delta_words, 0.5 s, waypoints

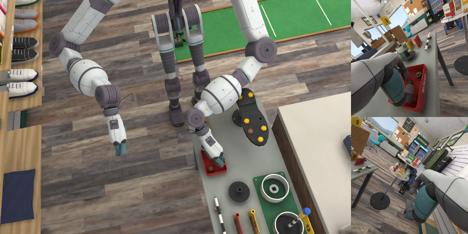R -324 1264 532, 2 93 -37, 16 -37 -91, 13, tips 24 35 134, 26 82 136, 9 54 93. L 66 1480 559, 16 97 -19, -64 25 72, 13, tips 24 -34 133, 26 -79 136, 9 -54 85. Base. Camera 2255, -7 88 48, 100 8 0

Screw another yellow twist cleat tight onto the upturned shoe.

R right 0 open 1t500500500i500499500m500500500 L up 9 open 1t500499500i500497500m500500507 B500500500
